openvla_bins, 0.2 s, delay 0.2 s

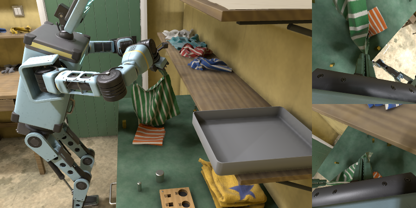R 43 -161 1313, 42 47 77, 74 32 -60, 2. L -129 -126 1459, 19 98 4, -77 18 -61, 2. Base. Camera 1600, 0 -88 -47

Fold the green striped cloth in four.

135 128 126 134 135 125 0 129 129 128 129 119 127 1 128 128 128
